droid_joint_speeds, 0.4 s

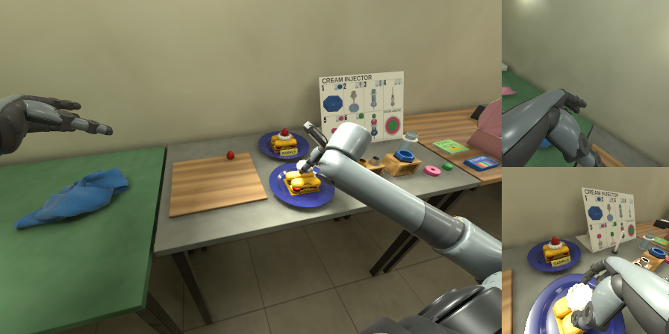R joints -7 64 6 131 34 -83 102, 522 -403 99, 38 28 -88, 48 -87 -7, 32, tips 16 12 123, 26 78 125, 6 44 69, -13 41 62. L joints 48 69 -12 121 -123 70 -75, 574 112 331, 49 -70 -52, -84 -55 -5, 96, tips 17 13 122, 29 -106 123, 6 -107 125, -18 -107 121. Torso joints 587. Base. Head -23 39. Camera 129 -34 503, 71 -31 -63, -40 -92 0

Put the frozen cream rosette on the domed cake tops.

[-0.09, -0.04, -0.15, -0.05, -0.18, 0.17, 0.06, 0.82, 0.000, 0.000, 0.000, 0.000, 0.000, 0.000, 0.000, 0.000, 0.000, 0.000, 0.000, 0.000, 0.00, 0.00, 0.00, 0.00, 0.00, 0.00, 0.00, 0.00, 0.000, 0.000, 0.000, 0.000, 0.000, 0.000, 0.000, 0.000, 0.000, 0.000, 0.000, 0.000, 0.000, 0.000, 0.000, 0.000, 0.00, 0.00]
